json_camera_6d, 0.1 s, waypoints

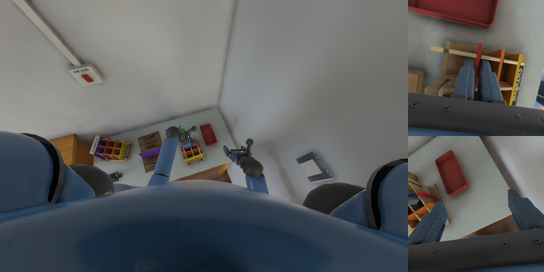R 168 70 767, -14 -28 95, 99 4 16, 94. L -70 45 903, 40 26 88, 34 84 -41, 13. Base. Camera 924, 0 -44 -90
{"right": {"position": [0.168, 0.070, 0.767], "rotation": [0.084, -0.958, -0.274, 0.986, 0.040, 0.161], "gripper": 0.094}, "left": {"position": [-0.070, 0.045, 0.903], "rotation": [0.850, -0.466, -0.246, 0.344, 0.844, -0.411], "gripper": 0.013}, "base": [0.000, 0.000, 0.000]}

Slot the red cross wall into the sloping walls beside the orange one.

{"right": {"position": [0.167, 0.070, 0.767], "rotation": [0.092, -0.957, -0.275, 0.986, 0.050, 0.158], "gripper": 0.094}, "left": {"position": [-0.070, 0.044, 0.901], "rotation": [0.852, -0.462, -0.246, 0.343, 0.848, -0.404], "gripper": 0.013}, "base": [-0.001, 0.000, 0.000]}
